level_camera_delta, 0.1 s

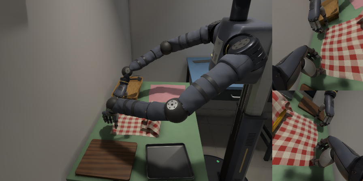R -122 664 1033, -1 100 0, -48 0 -88, 40, tips 15 19 125, 21 74 125, 4 75 125, -12 75 122, -28 77 109. L -158 663 835, 0 100 1, 40 1 -91, 40, tips 15 -20 124, 21 -74 125, 4 -74 126, -13 -75 122, -28 -77 110. Camera 711, -2 48 88, 100 5 0

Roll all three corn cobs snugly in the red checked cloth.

R500523500500498500499t500500500i500500500m500500500r500500500l500499500 L501522501500498500501t500500500i500500500m500500500l500500500
